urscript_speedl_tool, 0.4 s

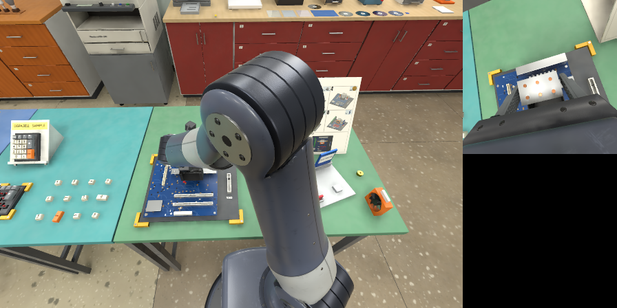R -139 579 432, -1 85 53, 100 -1 3, 80. Base. Head 0 52. Camera 688, 0 79 62, 100 0 0

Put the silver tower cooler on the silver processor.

speedl(in_tool([0.026, 0.003, -0.034, 0.01, 0.00, 0.00]), a=5)
rq_move(70)
set_base([0.000, 0.000, 0.000])
set_head([0.00, 0.00])
